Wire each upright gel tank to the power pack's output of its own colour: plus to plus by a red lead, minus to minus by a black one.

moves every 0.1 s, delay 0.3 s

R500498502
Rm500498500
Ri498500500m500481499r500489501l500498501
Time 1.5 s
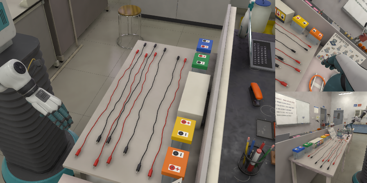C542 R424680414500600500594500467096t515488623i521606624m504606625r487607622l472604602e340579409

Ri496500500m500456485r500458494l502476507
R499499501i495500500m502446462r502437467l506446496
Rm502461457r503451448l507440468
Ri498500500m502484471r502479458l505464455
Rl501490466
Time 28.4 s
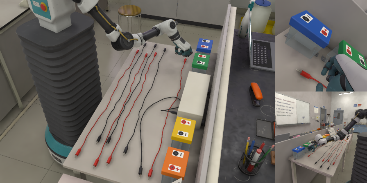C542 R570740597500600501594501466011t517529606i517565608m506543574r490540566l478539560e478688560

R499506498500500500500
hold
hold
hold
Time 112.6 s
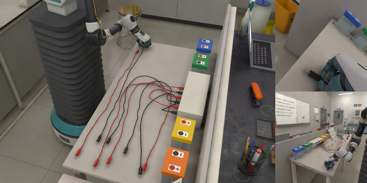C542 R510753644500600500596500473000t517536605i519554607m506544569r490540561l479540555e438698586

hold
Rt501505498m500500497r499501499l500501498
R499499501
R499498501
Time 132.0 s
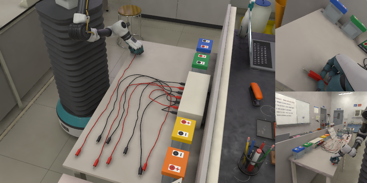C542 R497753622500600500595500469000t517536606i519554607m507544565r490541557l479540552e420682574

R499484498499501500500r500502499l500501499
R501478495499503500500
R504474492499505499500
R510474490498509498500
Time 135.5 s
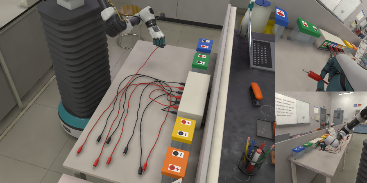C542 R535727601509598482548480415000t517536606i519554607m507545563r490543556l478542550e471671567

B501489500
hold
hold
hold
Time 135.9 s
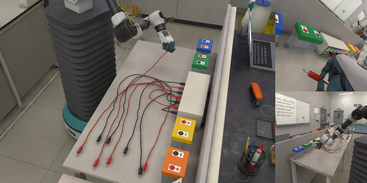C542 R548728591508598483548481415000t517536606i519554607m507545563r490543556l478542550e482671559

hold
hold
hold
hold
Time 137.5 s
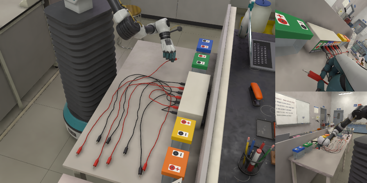C542 R548735575503598479522479405000t517536606i519554607m507545563r490543556l478542550e486666557

R497505469498519499500
R496503470498519498500
R497502471498519498500
R499501474498516498500
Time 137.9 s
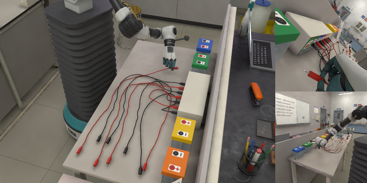C542 R548740561497597476496476403000t517536606i519554607m507545563r490543556l478542550e489663557

R503500478499514499500
R507499484499509499500
R510498489499506499500
R509498494
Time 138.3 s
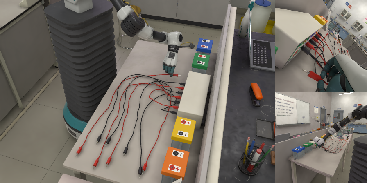C542 R547742549494597475472475407000t517536606i519554607m507545563r490543556l478542550e492661557

R507498497
R503498499
hold
hold
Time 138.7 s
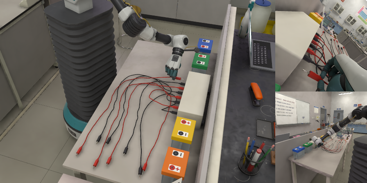C542 R551742544492597475462474411000t517536606i519554607m507545563r490543556l478542550e494664561

hold
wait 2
R500497501
R500496500
hold
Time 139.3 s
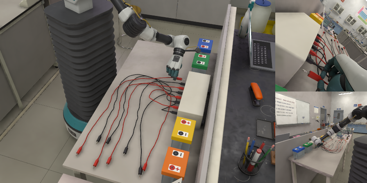C542 R552742543492597475463474411000t517536606i519554607m507545563r490543556l478542550e494665562

hold
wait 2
R500499500
R502500500
R503500500
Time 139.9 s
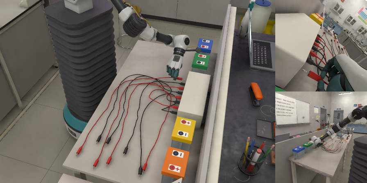C542 R552741543492597475463474411000t517536606i519554607m507545563r490543556l478542550e494665562

R504499500
R503498499
R504498499
R504498499
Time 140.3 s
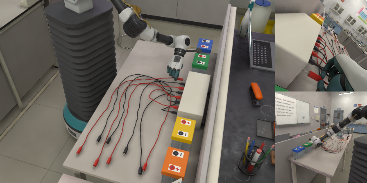C542 R553742543492597475463474411000t517536606i519554607m507545563r490543556l478542550e494666563

R504498500
R503497500
R502497500
hold
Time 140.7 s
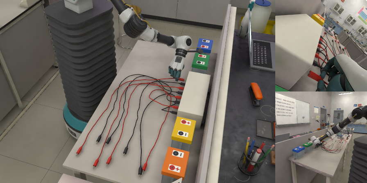C542 R555742542492597475463474411000t517536606i519554607m507545563r490543556l478542550e495668565

hold
hold
R502497500t501508496i501492496m500500501r500500501l500500501
R505497500t502512494i502489494
R508497499
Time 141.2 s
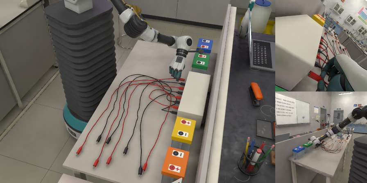C542 R556742542492597475463474411000t517536606i519554607m507545563r490543556l478542550e495669566

R510496499t503512494i503488493r500500499
R510497499i502488493m500500499
R511496499
R512496499
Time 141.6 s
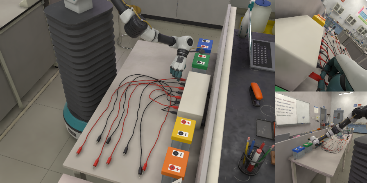C542 R557742541492597475463474411000t517537606i519553607m507545563r490543557l478542551e496670568

R513496498
hold
hold
hold
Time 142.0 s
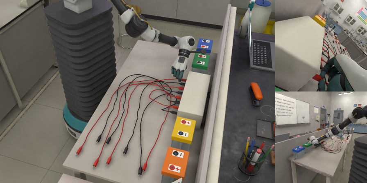C542 R559742541492597475462474411000t516538605i519554609m507545563r490543556l478542551e498672571

R506497500
R502497501
R498497502
R496498503
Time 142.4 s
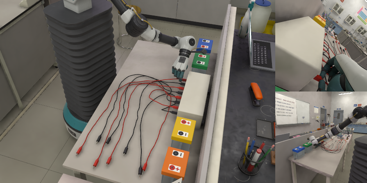C542 R559742541492596475462474411000t515538605i519554609m507545563r490543556l478542551e498672573

R496498503
hold
R497497502
hold
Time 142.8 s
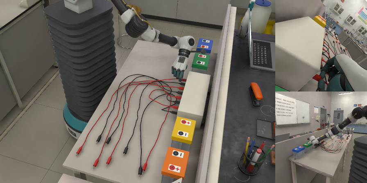C542 R559742541493596475462474411000t517538605i520554608m507545563r490543556l478542551e497671569

hold
R499498501t501510494i501490493m500500501r500500501
R500497501t500503499i500498497m500499505r500499502l501498502
R499495501t500494501i499508499m500498508r500499505l501498506
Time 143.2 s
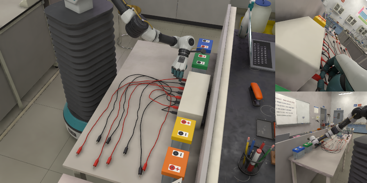C542 R559742541493597475463474411000t518538606i520553608m507545563r490543556l478542551e497670568

R499492502t500491501i499511500m500500506r500498505l501498507
R498487505t500490501i498511501m499500506
R497484508501499501500t500495500i498505500m499500505r500500502
R496481513502496502500t500499500i499501500m500500503r500500502l500500501
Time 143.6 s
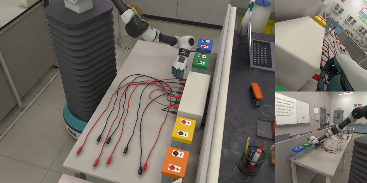C542 R559741541492597475463474411000t518537606i520555607m507543567r490542559l478540554e497670568

R496483517503493504500r500500502l500500501
R497487522505490507500r500500502
R499493525507487509500r500500502
R501497527508485510500
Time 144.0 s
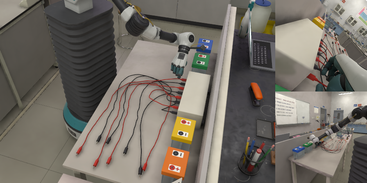C542 R558737544492597476465475410011t518528607i518565608m506543574r490541563l479539559e497664563

R502498526507484510500r500499501
R501498526507483511500
R500498526507483511500
R500498525507483510500
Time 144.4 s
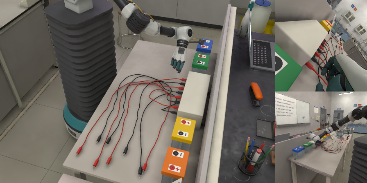C542 R557734553485597482483479404011t518529607i518565608m506544574r490541565l478539560e498659561

R500497525507483510500
R500496524507483510500
R499495523506483510500
R498495522506483510500
